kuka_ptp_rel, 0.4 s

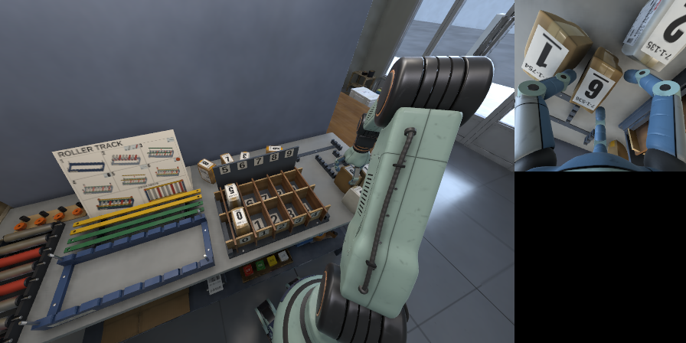R joints 55 29 99 2 43 -137, 274 -443 957, -3 -10 -99, 17 98 -11, 79, tips 0 -48 147, 41 24 146, -41 24 146. Torso joints 279. Base. Head -30 47. Camera 41 170 1528, 58 -34 -74, -51 -86 0

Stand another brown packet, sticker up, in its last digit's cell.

GRIP(47.7)
SET_thumb({thumb_x 0.0, thumb_y 15.0, thumb_z 0.1})
SET_index({index_x -12.6, index_y -7.4, index_z 0.0})
SET_middle({middle_x 12.4, middle_y -7.3, middle_z 0.1})
